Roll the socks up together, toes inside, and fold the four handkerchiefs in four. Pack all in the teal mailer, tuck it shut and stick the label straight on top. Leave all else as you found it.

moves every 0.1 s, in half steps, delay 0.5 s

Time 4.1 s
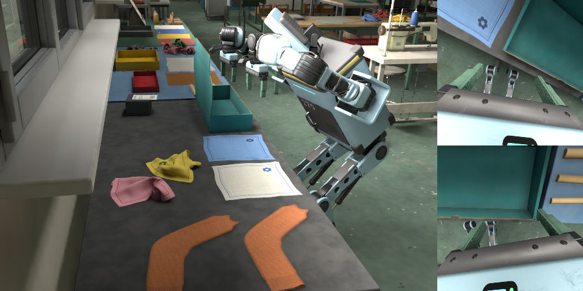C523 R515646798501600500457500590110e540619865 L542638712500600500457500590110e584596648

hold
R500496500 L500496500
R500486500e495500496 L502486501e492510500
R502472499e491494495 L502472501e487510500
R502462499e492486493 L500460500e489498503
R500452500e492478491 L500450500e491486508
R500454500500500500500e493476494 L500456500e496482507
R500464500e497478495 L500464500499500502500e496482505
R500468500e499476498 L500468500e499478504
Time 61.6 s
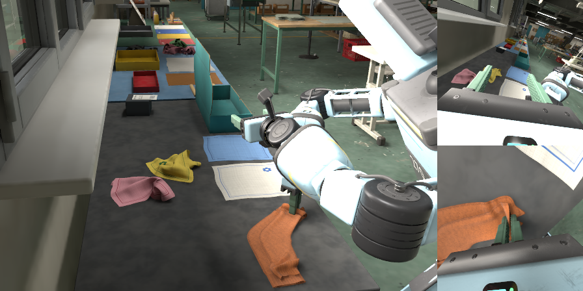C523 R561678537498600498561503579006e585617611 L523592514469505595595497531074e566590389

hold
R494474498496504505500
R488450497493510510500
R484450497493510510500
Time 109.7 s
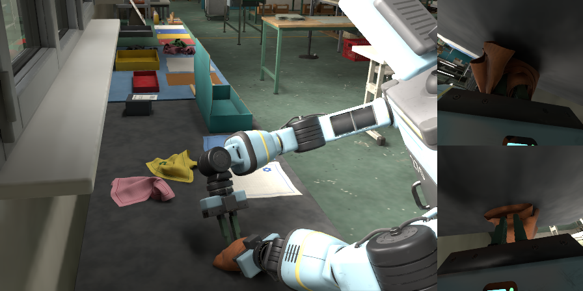C523 R514670485525582448590500544015e566621552 L517671479462550578422527444013e571603381

R503510497
R502510499 L500500500500500500497
R501512498
R501512498
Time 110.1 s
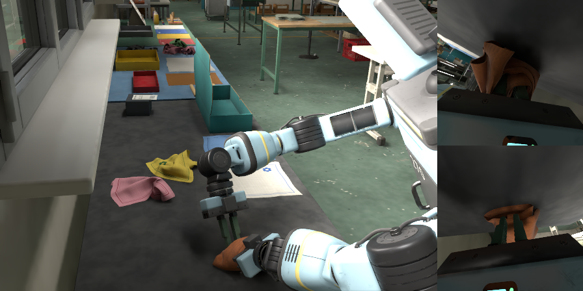C523 R514671484525582448590500544015e566621551 L517671479462550578422527444013e571603380

R501510498
R501510498
R501510498
L500500500500500500503
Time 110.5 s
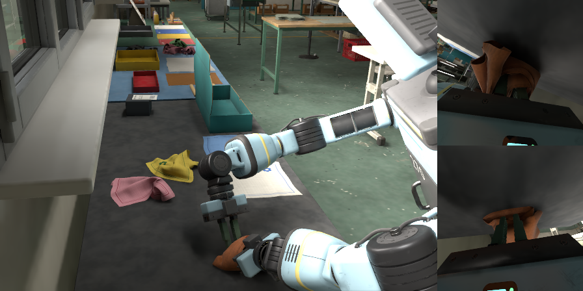C523 R514674484525582448590500544015e567623550 L517671479462550578422527444011e571603380

hold
hold
L500500500500500500497
R500500500
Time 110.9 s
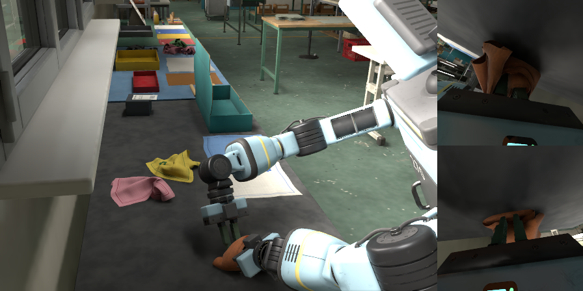C523 R514676484525582448590500544015e567623550 L517671479462550578422527444011e571603380

hold
hold
hold
hold
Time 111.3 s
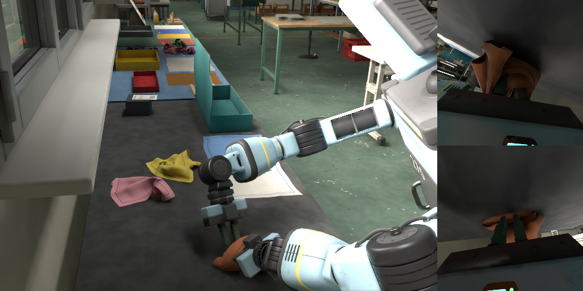C523 R514676483525582448590500544015e567624549 L517671479462550578422527444011e571603381

L500500500500500500503
R500502500
hold
R502504501 L499500502500500500497
hold
R500504500 L500500500
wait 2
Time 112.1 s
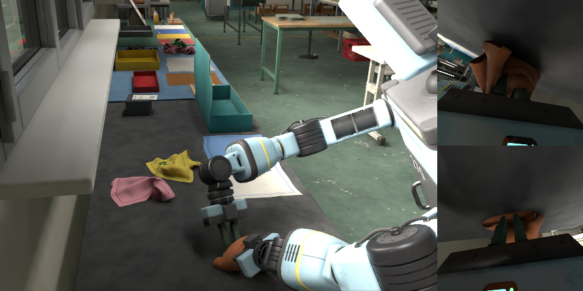C523 R514676484525582448590500544015e567624549 L517671479462550578422527444014e571603381

hold
R500502500 L500500500500500500503
hold
hold
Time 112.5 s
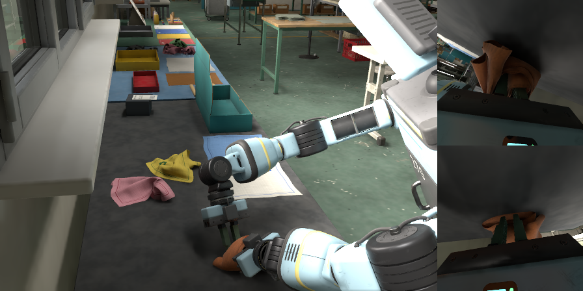C523 R514677484525582448590500544015e567624549 L517671479462550578422527444011e571603381

L500500500500500500497
hold
hold
hold
L502500494
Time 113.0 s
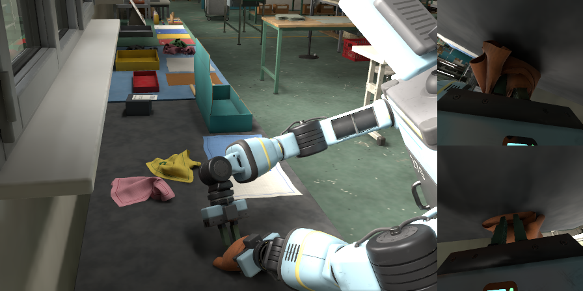C523 R514677484525582448590500544015e567624549 L517671479462550578422527444014e571603381

L505498489
L506498485500500500503
L506498485500500500504
L506498485
L506498485
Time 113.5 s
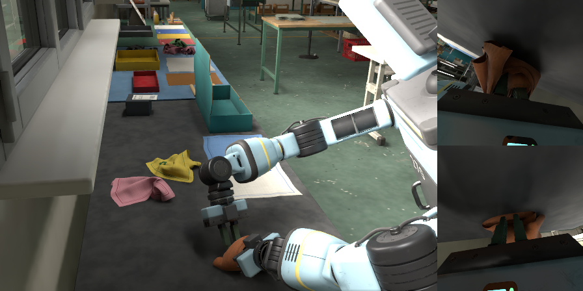C523 R514677484525582448590500544015e567624549 L517671479462550578422527444011e571603380

L506498485
L507498483
L506498485
L506498485
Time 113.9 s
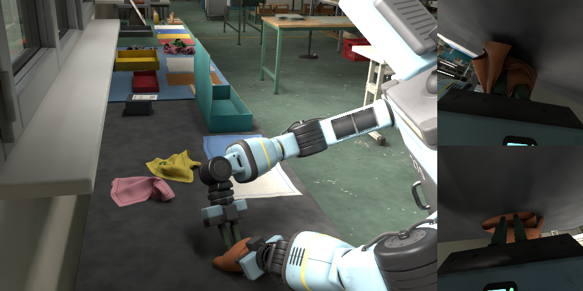C523 R514677484525582448590500544015e567624549 L519670476462550578422527444015e574603377

L509498484
L509498484
L507498483
L506498485
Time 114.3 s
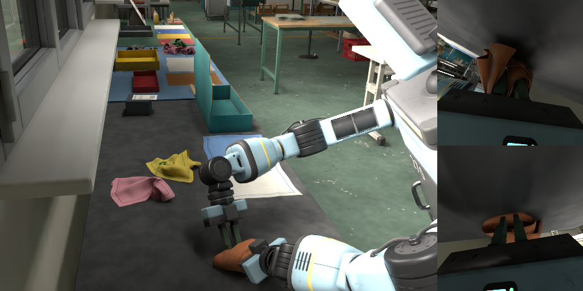C523 R514677484525582448590500544015e567624549 L520670473462550578422527444015e577603374

L505498491
hold
hold
hold
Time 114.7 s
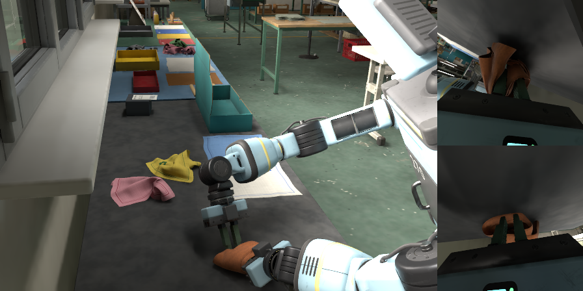C523 R514677484525582448590500544015e567624549 L522669469462550578422527444015e580603371

hold
L496504507498504506500
L494508513495506509500
L494508515495506511500
L492508514495508511500
L492510514495508511500
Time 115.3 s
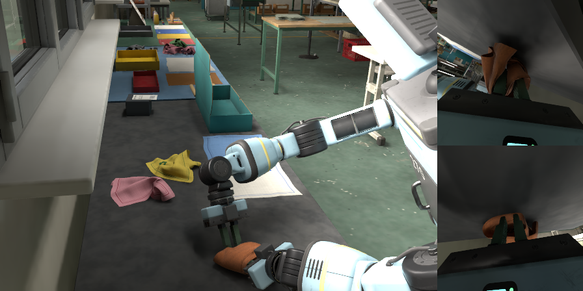C523 R514677484525582448590500544015e567624549 L522669468462550578422527444015e581603370

L494510515495506511500
L494510515495506511500
L491508516495506509500
L492506512496506507500
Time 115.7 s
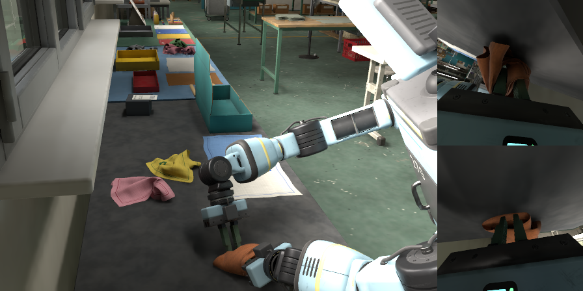C523 R514677484525582448590500544015e567624549 L521670470462550578419521446015e579603372

L495506509496504507500
L496506507498504508500
L495504509498504506500
L496506507496504505500
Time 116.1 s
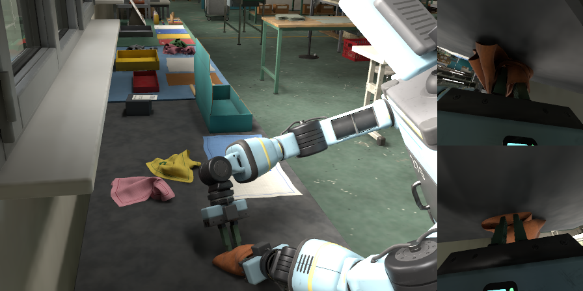C523 R514677484525582448590500544015e567624549 L520672474462550578414511450015e575605376

L495504509496504505500
hold
L499502502
hold
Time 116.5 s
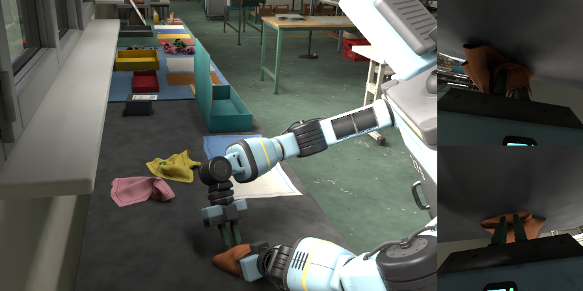C523 R514677484525582448590500544015e567624549 L519673476462550578412506453015e574606377

hold
R499498502
R496490505
R493480510
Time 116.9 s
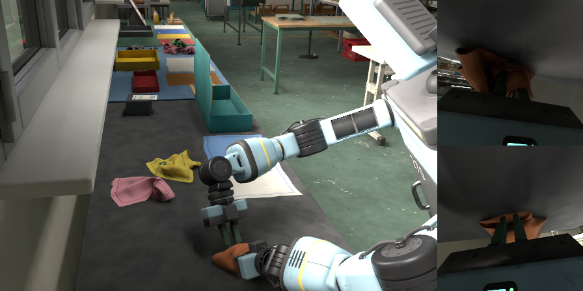C523 R514677484525582448590500544015e567624549 L518674477462550578411502455015e573606379

R492472514
R494472515500498500504
R497476512501490504500
R497480510504480507506
R498484508505476510500
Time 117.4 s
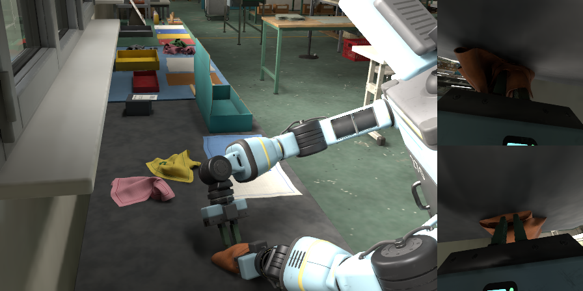C523 R514675484525582448590500544015e567623550 L518674477462550578411502455015e573606379

R498484506503474511503
R498484508504474509500
R498484508505476510504
R498482508505476512500
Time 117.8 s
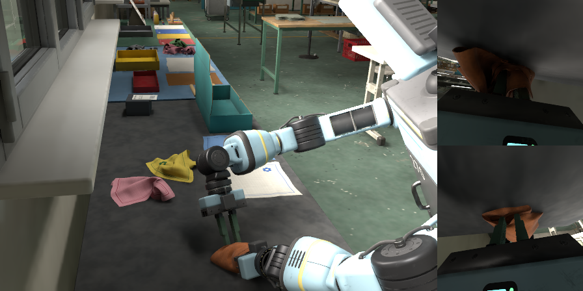C523 R513670487526582449588501547019e566621552 L518674477462550578411502455015e573606379

R497484510503474511503
R500490506504472509500
R502496501505472512503
R503498497505470512500
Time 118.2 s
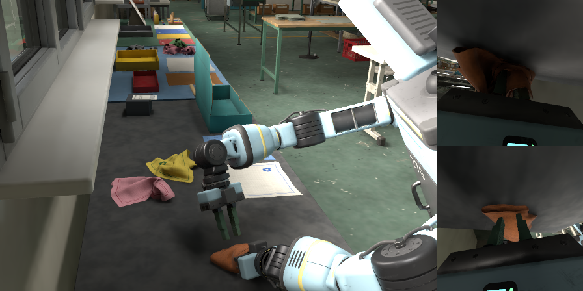C523 R512667489528586457578506563026e565616548 L518674477462550578411502455015e573606379

R501496498505470512503
R501496498504470514500
R502498501504470514503
R502498501505470512500
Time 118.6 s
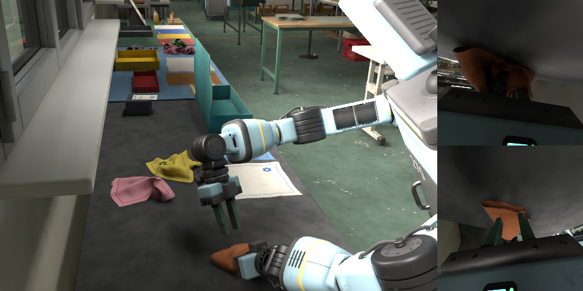C523 R512663490528589465563510577033e565612545 L518674477462550578411502455015e573606379

R501496498505470512503
R501496496505470512500
R501498498505470512503
R501498498504470514500
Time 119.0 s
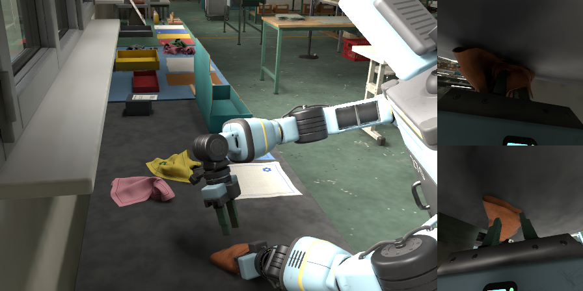C523 R512663490526593475540513591042e565610542 L518674477462550578411502455015e573606379

R499496498504470514503e498490508
R499496498505472512500
R500496500505472512503
R501496498505470512500
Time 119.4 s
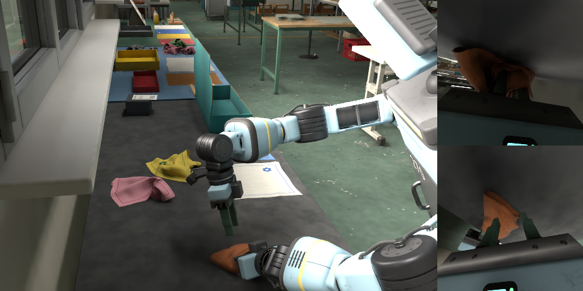C523 R513662490522596483521512597045e565609540 L518674477462550578411502455015e573606379

R498496499504470514503
R499496496504470514500
R499496498505470512503
R499496496505470512500
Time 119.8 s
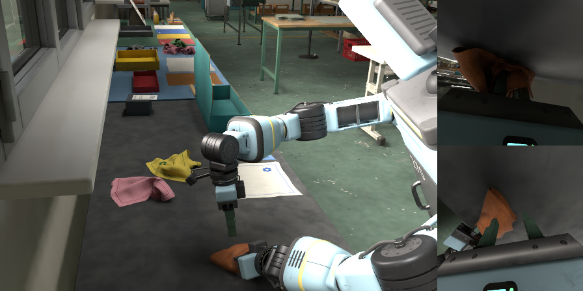C523 R513661489515598492495509599054e564608542 L518674477462550578411502455015e573606379

R499498498503472511500
R500498500502484507500
hold
hold
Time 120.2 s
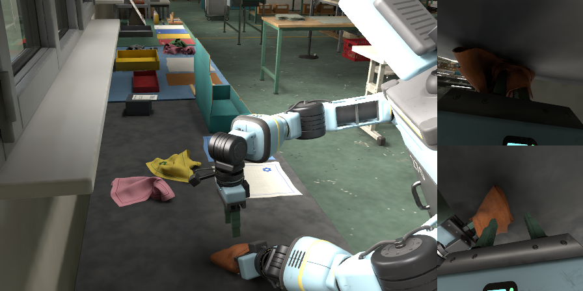C523 R513661489507600497474505596057e564607543 L518674477462550578411502455015e573606379

hold
R500520500
R499538502
R497544503
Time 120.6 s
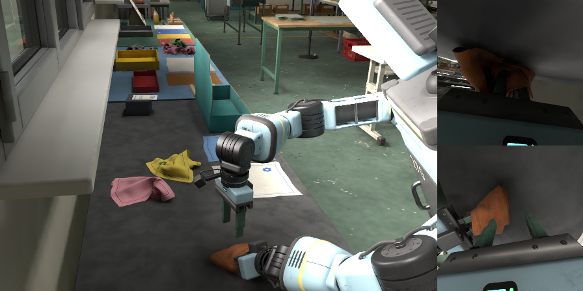C523 R513660488500600500456500590060e564607545 L518674477462550578411502455015e573606379

R497540503
R499530502500498500500
R500518500
R500512500
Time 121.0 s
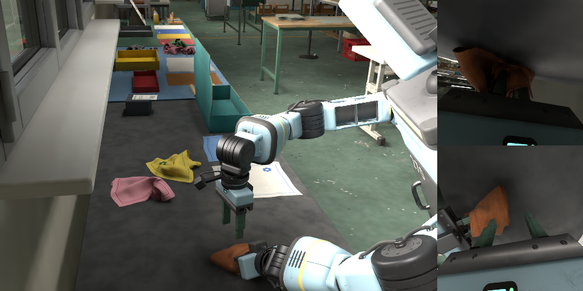C523 R512664489500600500457500590060e564609545 L518674477462550578411502455015e573606379

R500512500
R500514500
R500516500
R502516501
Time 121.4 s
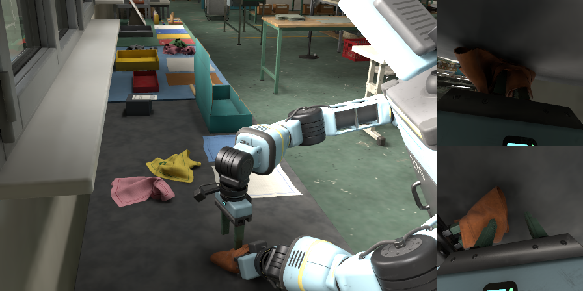C523 R512670489500600500456500590060e565612544 L518674477462550578411502455015e573606379

R502516501 L499496502501500502500
R502512499
R503508497
hold
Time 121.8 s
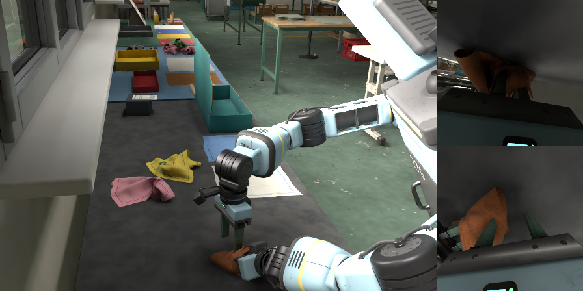C523 R512672489500600500456500590060e565613544 L518675477462551578411502455015e573606379

hold
hold
hold
hold
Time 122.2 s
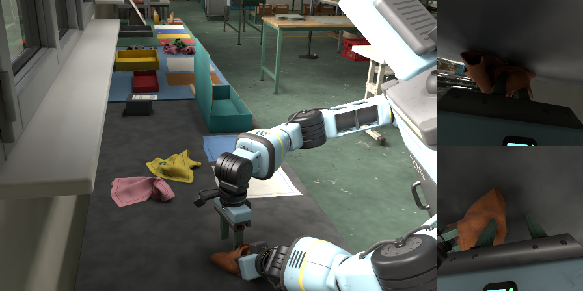C523 R512674489500600500456500590059e565614544 L518674477462550578411502455015e573606379

hold
hold
R503502497
hold
hold
R501504496
hold
hold
R503502497
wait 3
L501496498
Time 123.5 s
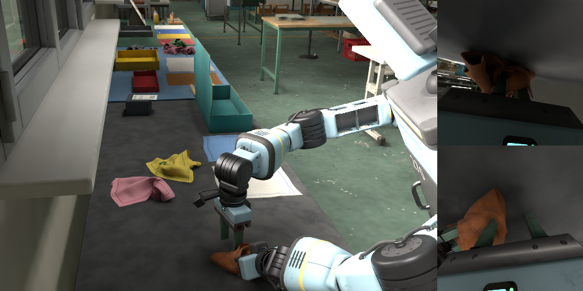C523 R512674489500600500456500590059e565614544 L518674477462550578411502455015e573606379

R503504497 L502494492
L505494491
L505496489
L506498487
L506500487
R500502500 L506500487
L506498487
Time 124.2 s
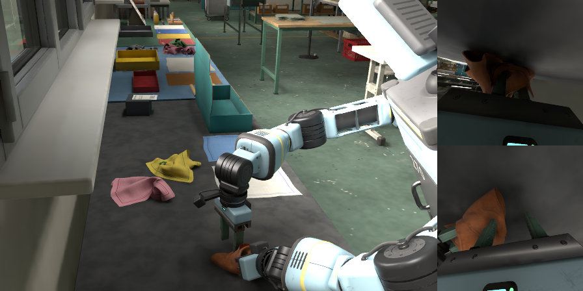C523 R512674489500600500456500590060e565614544 L519674476462550578411502455015e574606377

R500502500 L508498488
R500502500 L508500488
R500504500 L506500485
L506500487
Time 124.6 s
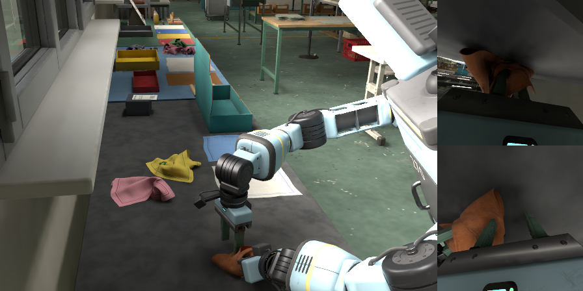C523 R512675489500600500456500590060e565614544 L520673473462550578411502455015e577607375

L504500493
hold
R500502500
R500504500
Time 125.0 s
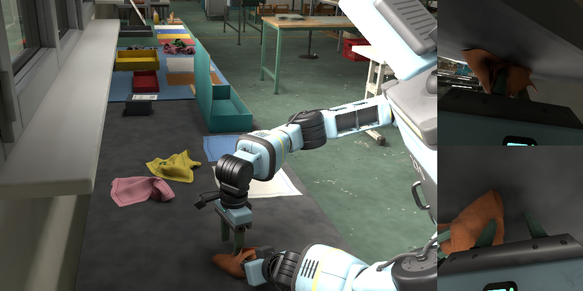C523 R512675489500600500456500590060e565615544 L521673471462550578411502455015e579607373

hold
hold
R500502500
hold
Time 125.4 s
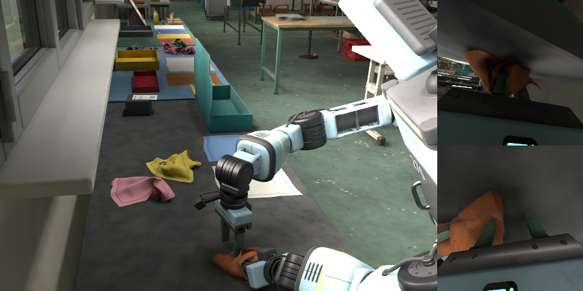C523 R512675489500600500456500590060e565615544 L522673469462550578411502455015e580607371

R500502500
R498502499
hold
R500502500
hold
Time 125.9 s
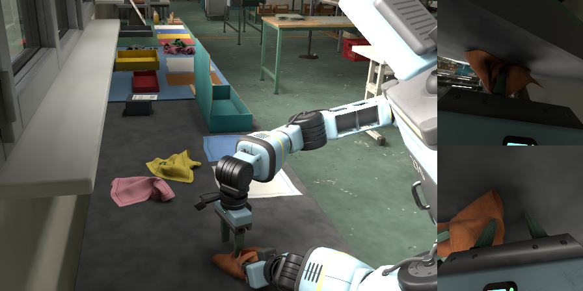C523 R512676489500600500456500590060e565615543 L522673469462550578411502455015e580607371

R503500497
R505496491
R506494487
R506494487
